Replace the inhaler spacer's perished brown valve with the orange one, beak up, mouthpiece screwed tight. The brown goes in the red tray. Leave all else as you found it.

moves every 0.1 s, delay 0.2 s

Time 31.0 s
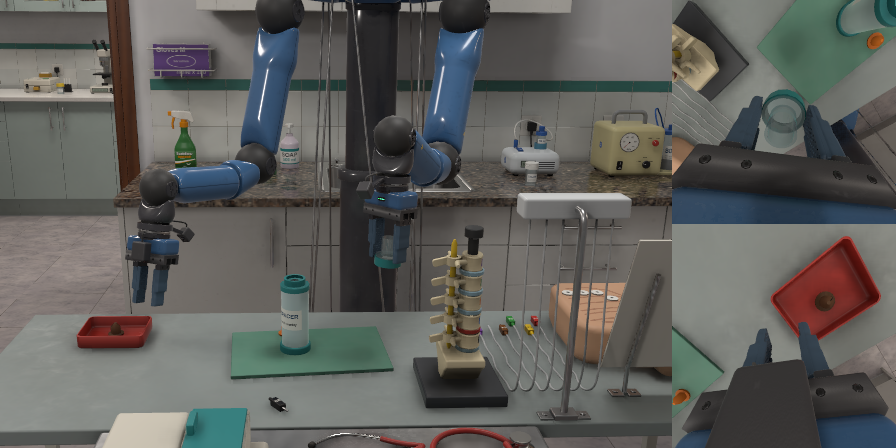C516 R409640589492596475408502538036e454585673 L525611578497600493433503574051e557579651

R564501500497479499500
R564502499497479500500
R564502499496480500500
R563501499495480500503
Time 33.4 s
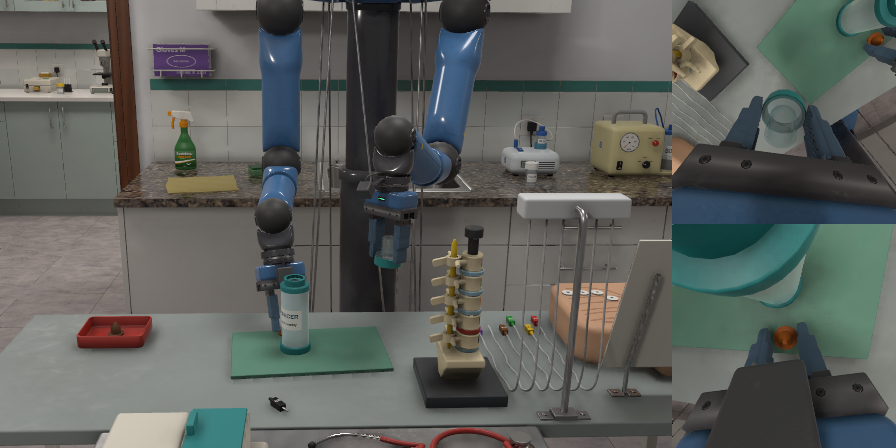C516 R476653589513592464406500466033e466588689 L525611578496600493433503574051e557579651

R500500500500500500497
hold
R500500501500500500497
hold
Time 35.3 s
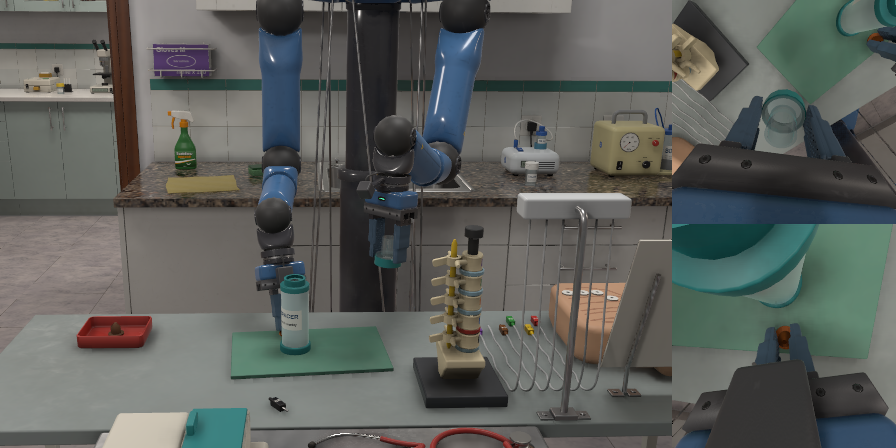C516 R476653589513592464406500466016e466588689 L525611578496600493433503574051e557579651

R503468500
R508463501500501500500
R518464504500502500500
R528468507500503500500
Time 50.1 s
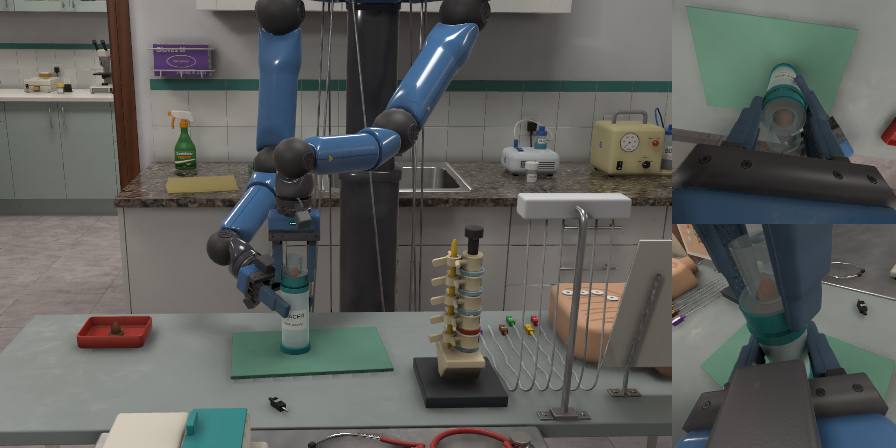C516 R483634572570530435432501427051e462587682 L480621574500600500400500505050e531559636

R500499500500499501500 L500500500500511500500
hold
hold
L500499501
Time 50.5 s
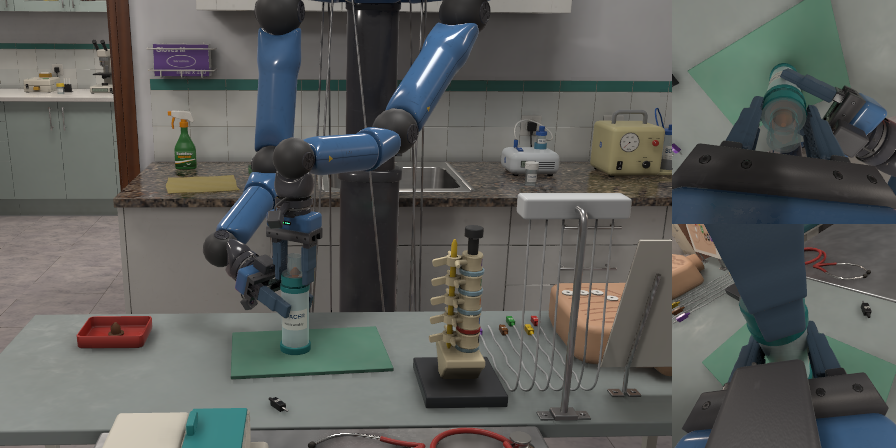C516 R483634572573530438435500424051e462587680 L480621574500600500413500550055e531559636

L500499501500496500500
R500500500500502499500 L500500501500478500500
R500500500500504499500 L501500500500458500500
R500500501500505500500 L501500500500449500500
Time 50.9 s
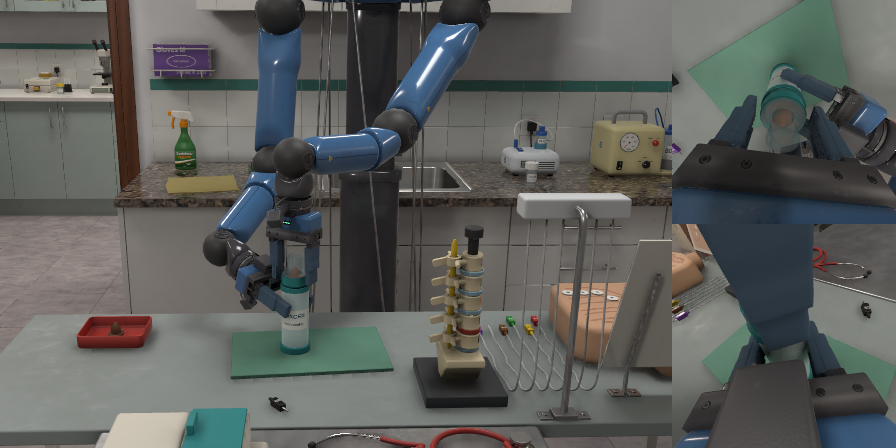C516 R483634572573530438435500424051e462587680 L480621574500600500412500548064e531559636

R500499501500505500500 L500499500500448500500
R500499500500504500500 L500499501500448500500
R500500499500504500500 L500500501500448500500
R500500500500505500500 L500500500500447500500
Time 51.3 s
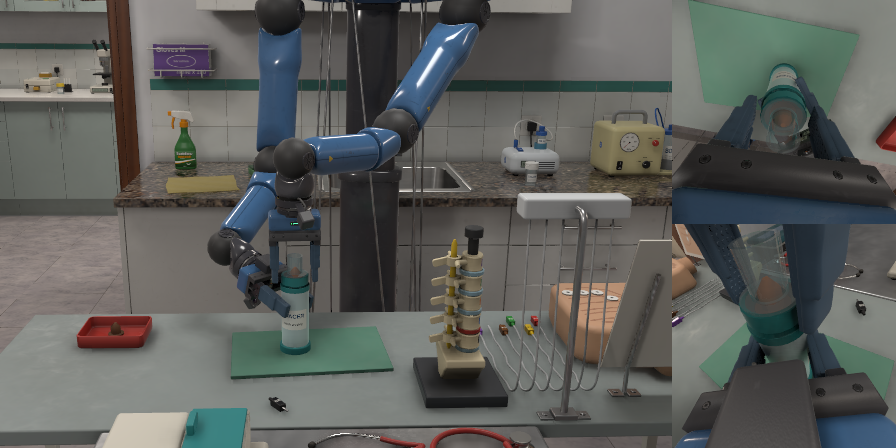C516 R483634572568530433430500429051e463587683 L481621574500600500402500480064e531559636

R500500500500505500500 L500500500500447500500
R500500500500504500500 L500499500500448500500
R499500500500504500500 L501500500500448500500
R499500500500505501500 L500500500500448500500
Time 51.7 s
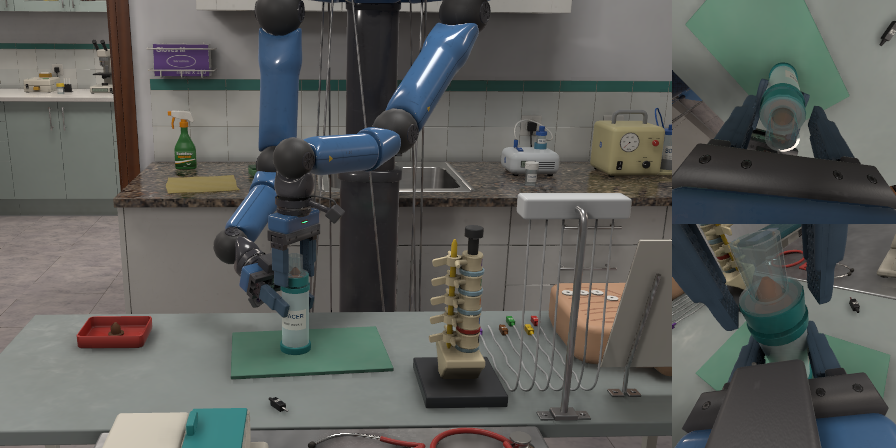C516 R483634572564530429425501434051e464588686 L480621574500600500446500416064e531559636

R499499499500505501500 L500500500500448500500
R500500500500505500500 L500500500500447500500
R500500500500504500500 L500500500500447500500
R500500500500504500500 L500499500500448500500
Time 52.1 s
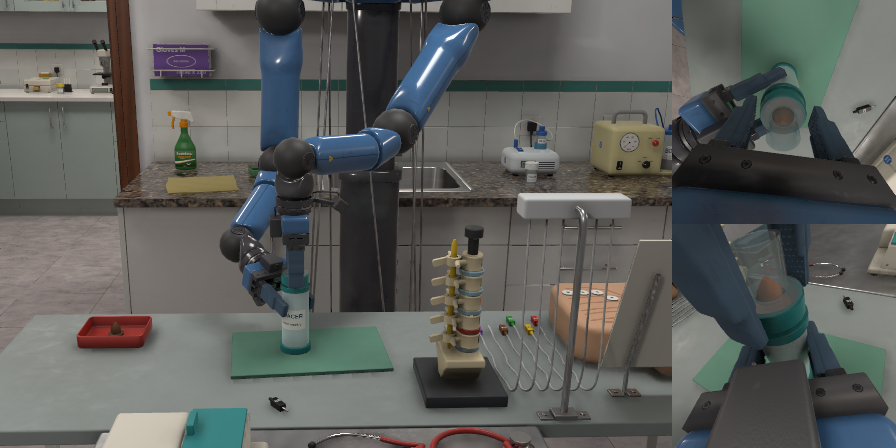C516 R482634572558530425421500439051e465588689 L481621574500600500521500402064e531559636

R500500500500504500500 L500499500500448500500
R499500500500505500500 L500500500500448500500
R499500499500505500500 L500500500500448500500
R500500499500504500500 L500500500500447500500
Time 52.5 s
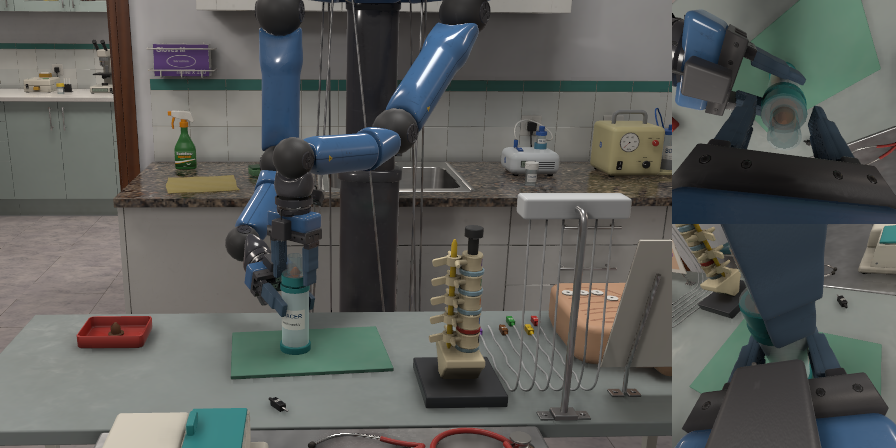C516 R482634572553530421417500444051e466588692 L480621574500600500585500447064e531559636

R500500499500504501500 L500500500500447500500
R500500500500505501500 L500500500500448500500
R499500500499505500500 L500499500500448500500
R499500500500505500500 L500500500500448500500
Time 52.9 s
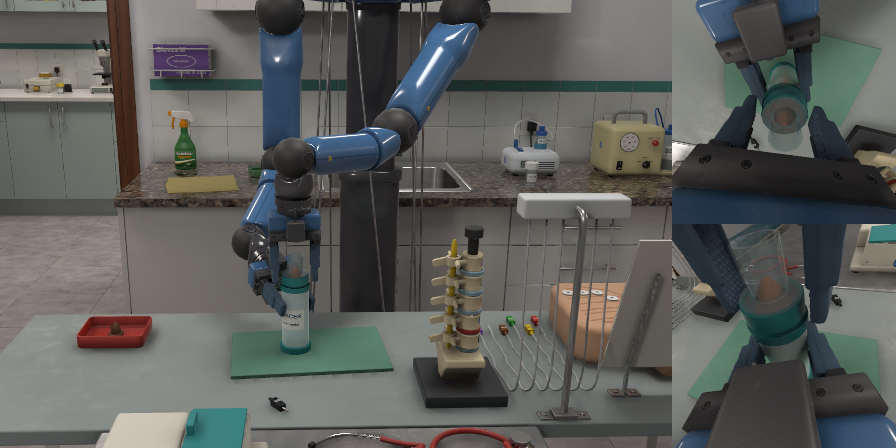C516 R482634572548530418414500450051e466588694 L481621574500600500597500523064e531559636

R500500499500505500500 L500500500500447500500
R500500499500504500500 L500500500500447500500
R499500499500504500500 L500499500500448500500
R499500499500505501500 L500500500500448500500
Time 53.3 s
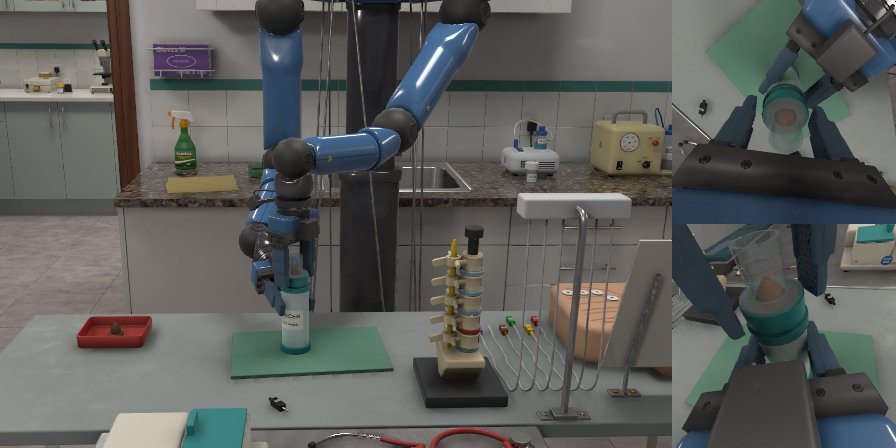C516 R482634572541530414410500457051e466588697 L480621574500600500552500586064e531558636

R500500500500505501500 L500500500500448500500
R499500500499505500500 L500500500500447500500
R499500500500504500500 L500500500500451500500
R500499499500502500500 L500500500500470500500
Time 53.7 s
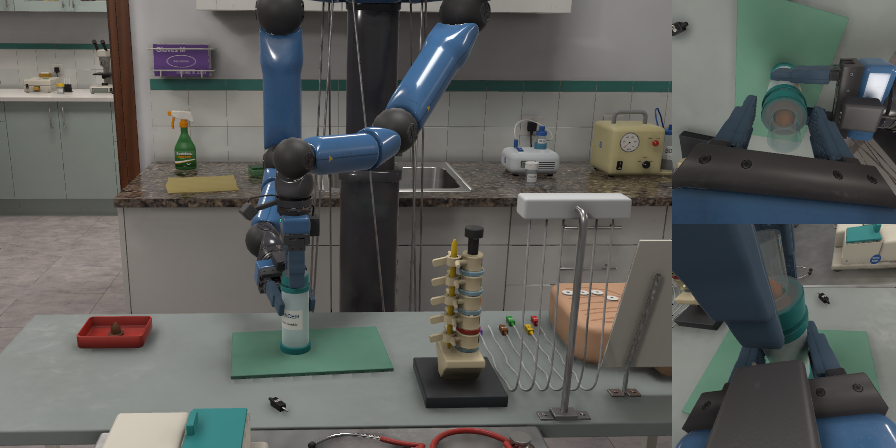C516 R482634571535530411407500463051e466588698 L481621574500600500476500597064e531559636

L500500500500490500500
hold
R500500500 L500500500500500500460
L500499500500500500460
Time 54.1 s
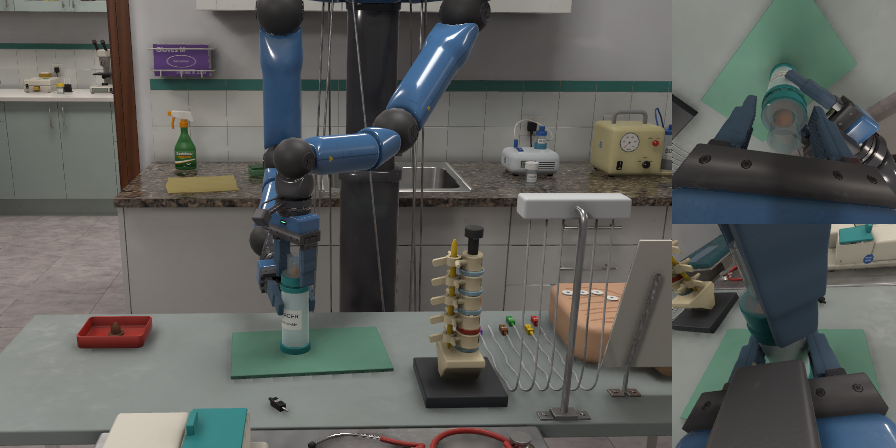C516 R482634571532530410406500466051e466588699 L480621574500600500434499575064e531559636

L500499501499500500460
hold
L500500500500500500460
L500500500500500500490
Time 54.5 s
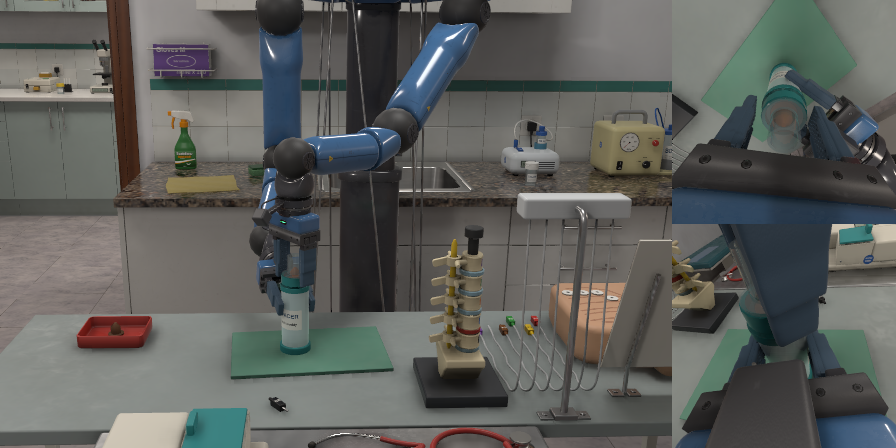C516 R482634571532529410406500466051e466588699 L480621574500600500434500575060e531559636

L500500500500500500490
L500500500500500500490
hold
hold
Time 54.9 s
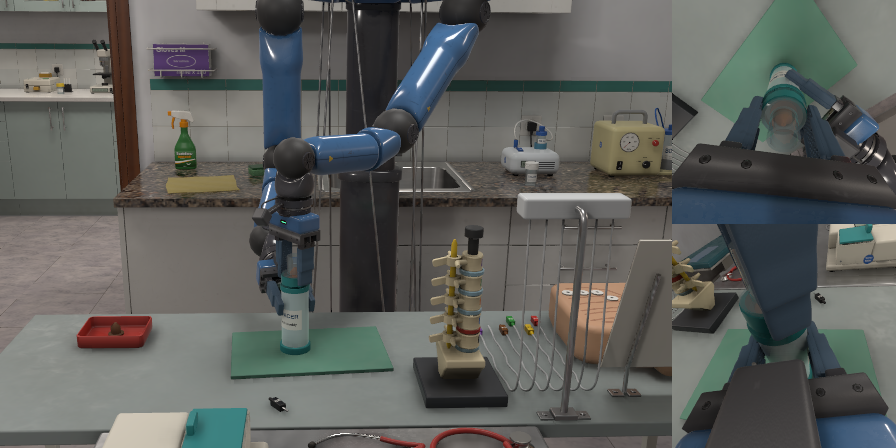C516 R482634571532530410406500466051e466588699 L480621574500600500434500575051e531559636

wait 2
R500499501500498500500 L500500500500523500500
R501499501500496500500 L500500500500546500500
R501500501500496500500 L500500500500553500500
R501500501500496500500 L500500500500554500500
R501500501500495500500 L501500500500554500500
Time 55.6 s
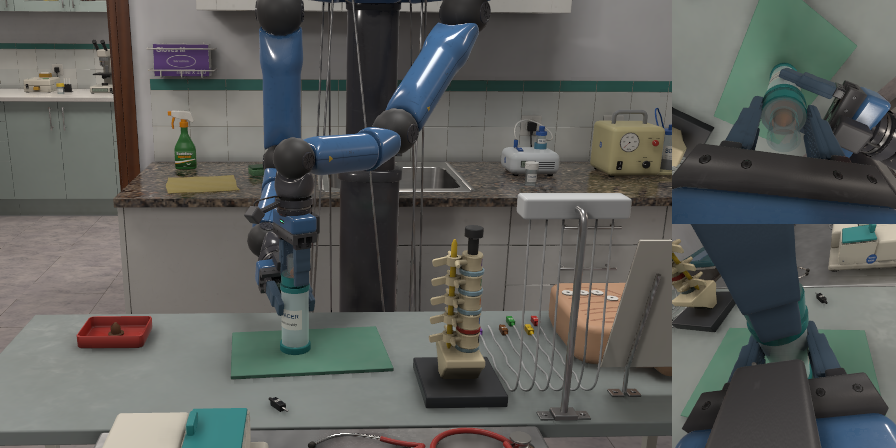C516 R482634571535530411407500464051e466588698 L480621574500600500463500593051e531559636

R501500501500494500500 L501500500500554500500
R501500501500495500500 L501500500500554500500
R501500501500495500500 L501500500500554499500
R501500501500495500500 L501500500500554499500
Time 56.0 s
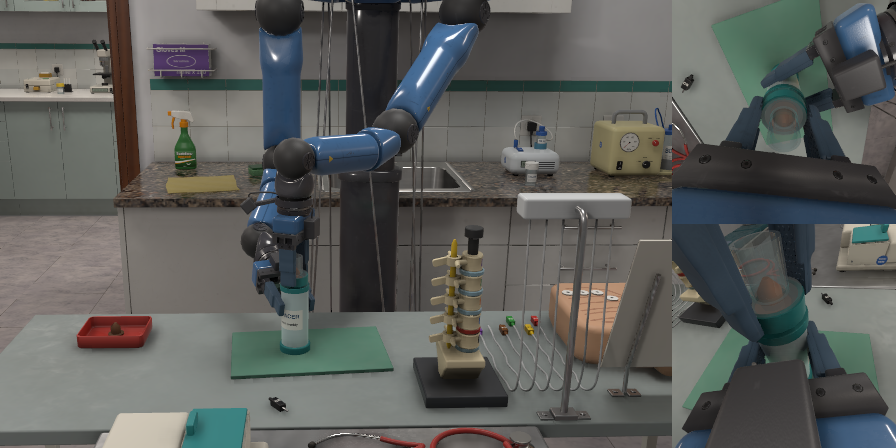C516 R482634571541530414410500457051e466588696 L480621574499600500542500591051e531559636

R501500501500495500500 L500500500500555499500
R501500501500495500500 L500500500500555499500
R501500501500495500500 L501500500500554499500
R501500501500495501500 L501500500500554500500
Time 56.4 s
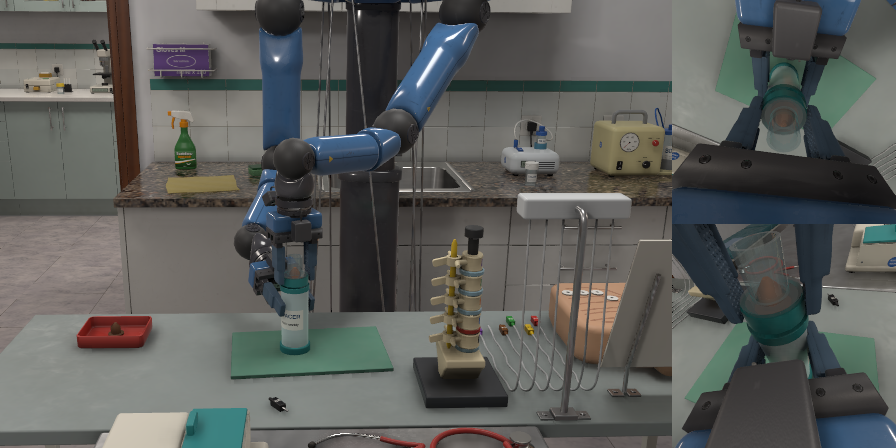C516 R482634571547530417413500451051e466588694 L480621574500600500595500531050e531559636

R501500501500495501500 L501500500500554500500
R501500501500495500500 L500500500500554499500
R501500502500495500500 L500500500500555499500
R501500502500495500500 L500500500500555499500
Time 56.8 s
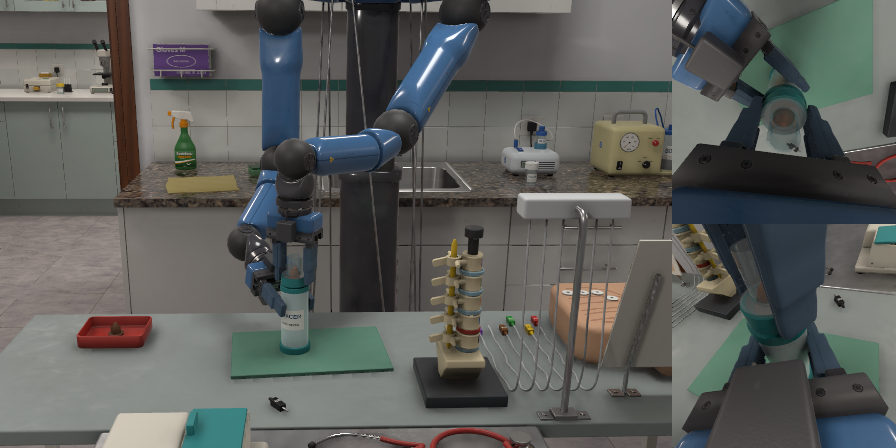C516 R482634571553530420417500445051e466588692 L480621574499600500588501452050e532559636

R501500501500495500500 L500500500500554500500
R501500501500495500500 L500500500500554500500
R502499501500495501500 L500500500500554500500
R501500502500495501500 L500500500500554500500
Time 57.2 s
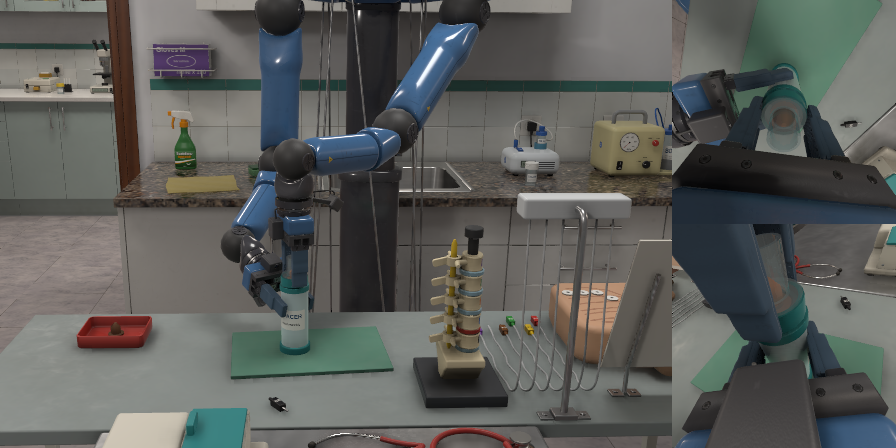C516 R482634572558529424421500439051e465588689 L480621574500600500524500403050e531559636

R501500501500495500500 L500500500500554500500
R501500501500495500500 L500500500500555500500
R501499502500495500500 L500500501500555500500
R501499502500495501500 L500500501500554500500
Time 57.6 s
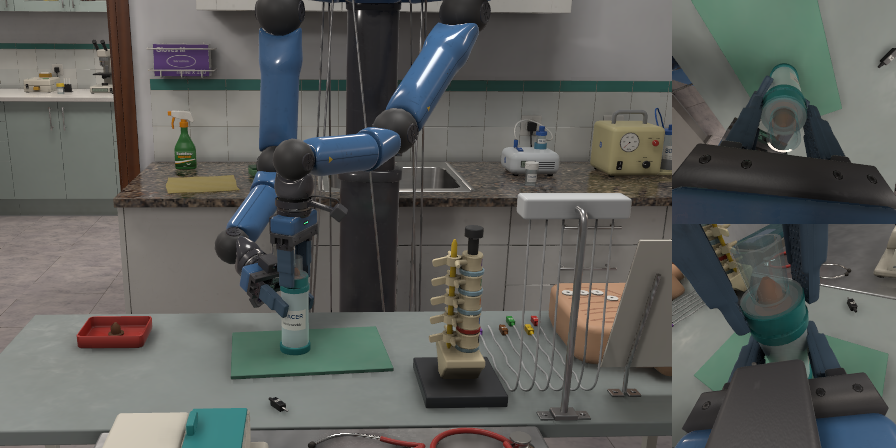C516 R483634572563529428425500434051e464588686 L481621574500600500446500416050e531559636

R501499501500495501500 L500500500501554500500
R501499500500494500500 L500500500501554500500
R501500500499495500500 L500500500500553500500
R500500500499496501500 L500500500500544500500
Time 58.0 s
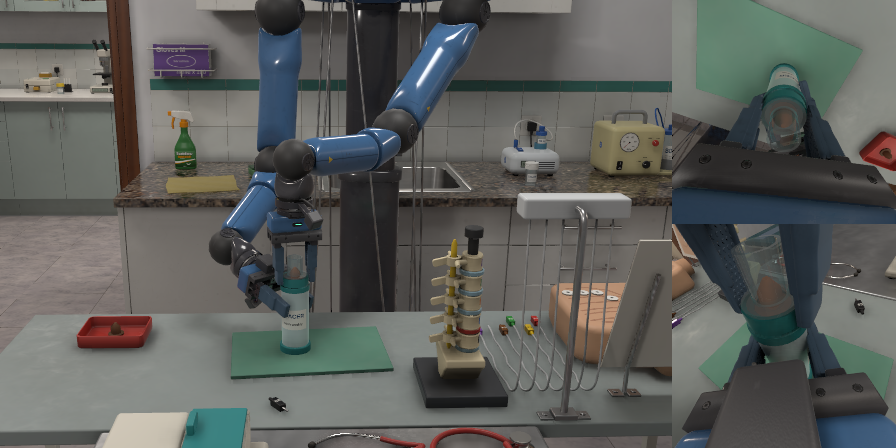C516 R483634572568530433430501429051e463587683 L481621574500600500402500482050e531559636

R500500501500497501500 L500500500500532500500
L500500501500518500500
R501499500500497500500 L500500501500508500500
hold
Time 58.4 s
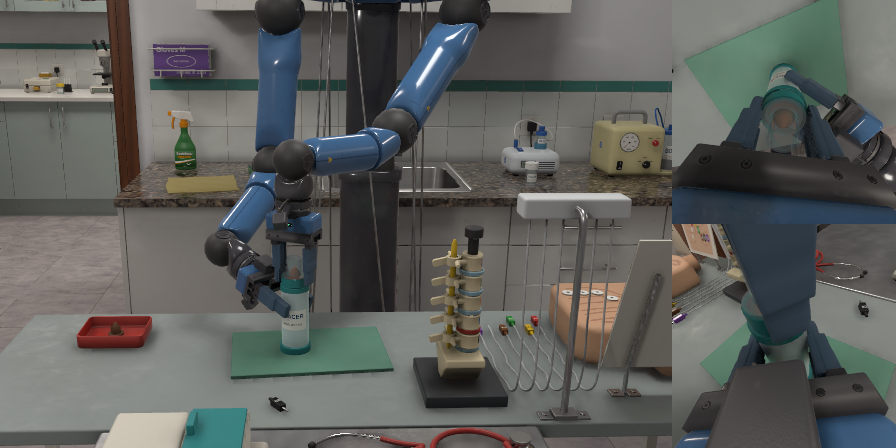C516 R483634572571530436433500426051e462587681 L480621574500600500410500544050e531559636

hold
R501499500500498500529 L500500501501503500523
hold
hold
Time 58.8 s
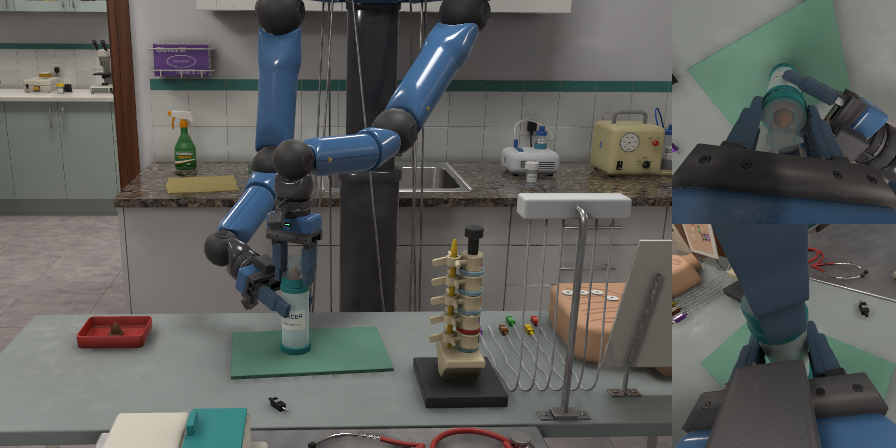C516 R483634572571530436433500425051e462587681 L480621574500600500412500548050e531559636

hold
R500500501500498500500 L500499500500501500500
hold
R499500501 L500498500
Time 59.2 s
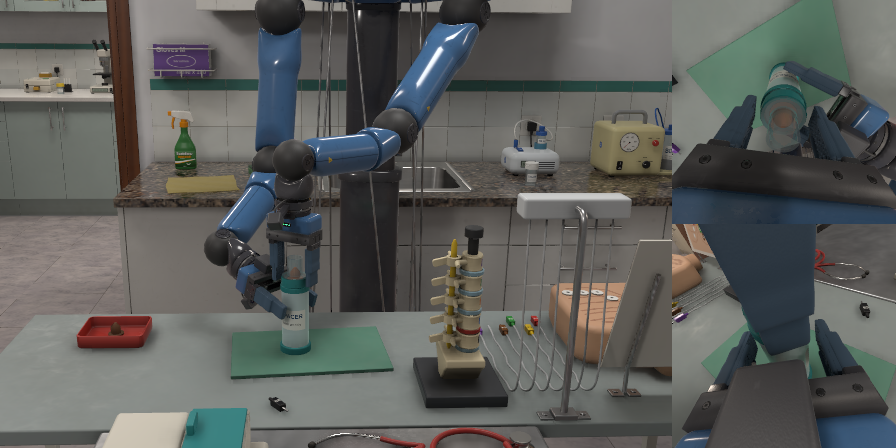C516 R483634572572530437434500425080e462587681 L480622574500600500413500549072e531559636

R495497505 L500490500
R489493510 L501479500
R481490517 L501469500
R475487522 L501466501
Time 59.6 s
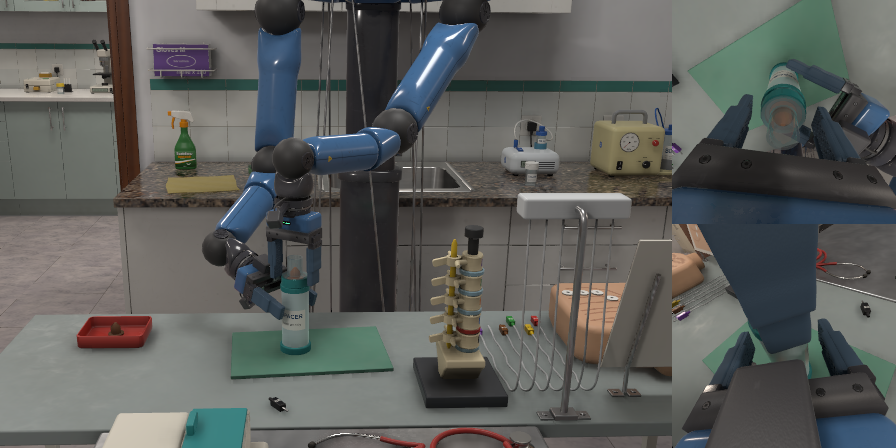C516 R482633573573530438435500424080e462587681 L480620574500600500413500550073e531559636

R471484526 L504473501500498500500
R470484527 L510483501500495500500
R472486525 L519492502500492500500
R476487520 L527497502500488501500
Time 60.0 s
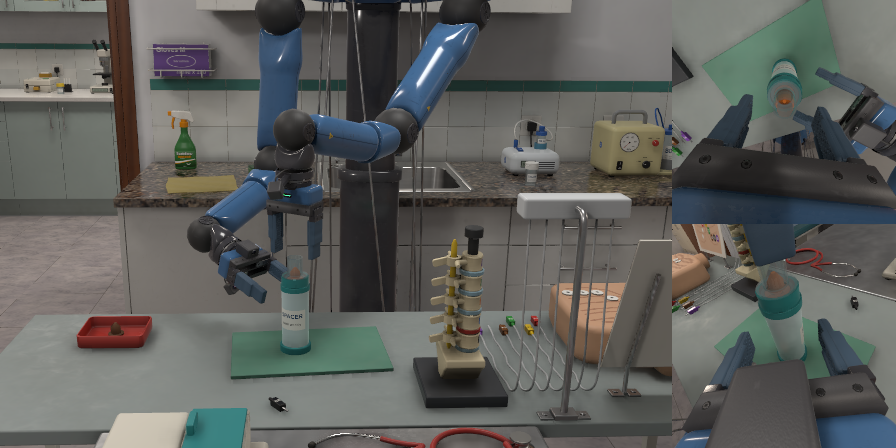C516 R472628582572530438435500424080e463588688 L481607574500600500413500549073e531559636

R483490515 L534499502498485502500
R489493510 L536499502496484503500
R495497505 L535499503496485503500
R498499502 L532498502496486503500
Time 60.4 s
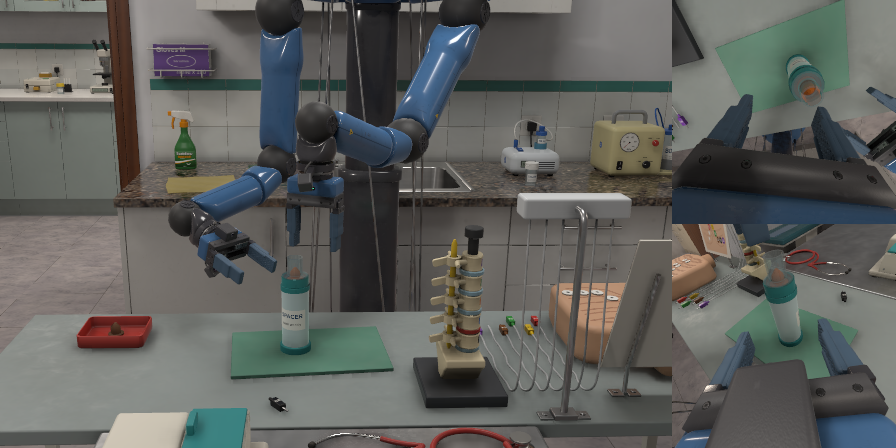C516 R461623591572530438435500424080e464588692 L492604575498600498406499533073e539566639

L523498502497489502500
L515499501498493501500
L507500500499497501500
hold
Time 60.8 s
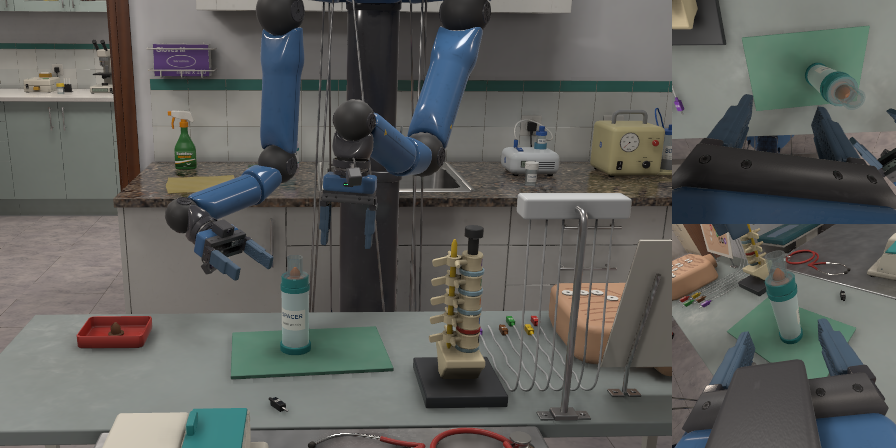C516 R459622593573530438435500424080e464588692 L506604576494599491401496513073e548573645

L500500500
hold
hold
hold
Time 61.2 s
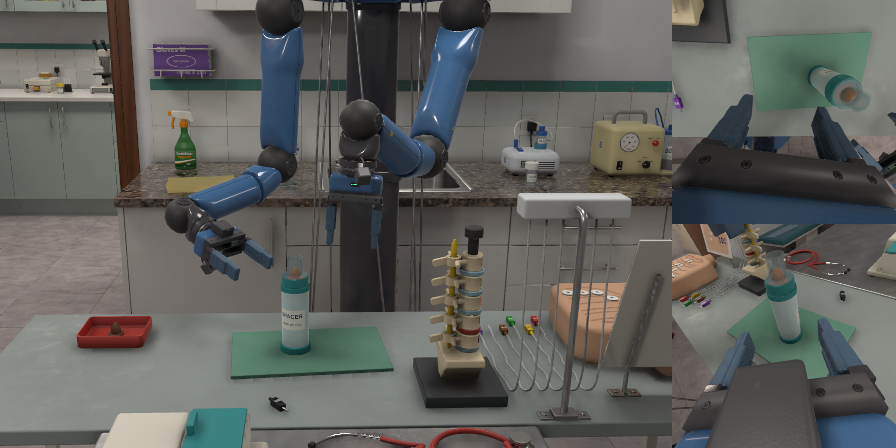C516 R459622592573530438435500424080e464588692 L507604576494599490401495511073e549574646

hold
hold
hold
hold
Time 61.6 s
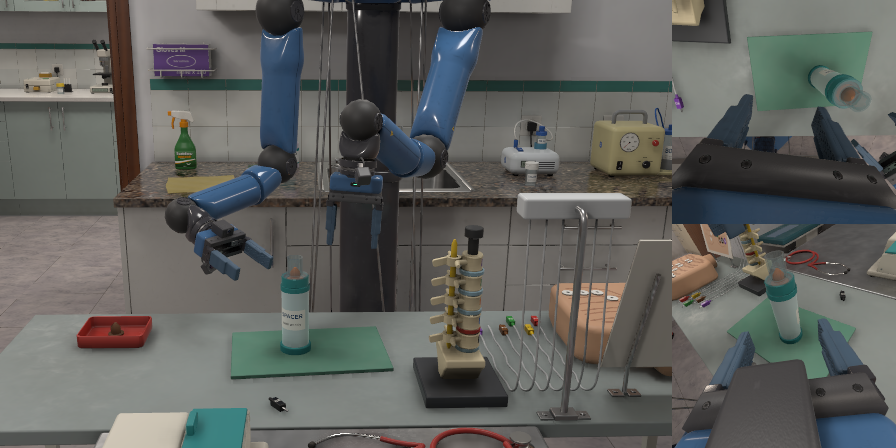C516 R459622593573530438435500424080e464588692 L508604576494599490401495511073e549574646

hold
hold
hold
hold
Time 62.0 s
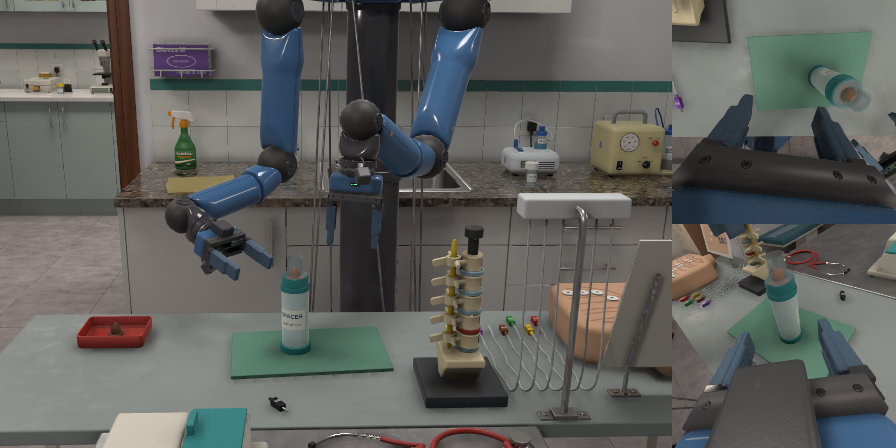C516 R459622592573530438435500424080e464588692 L508604576494599490401495511073e549574646

done
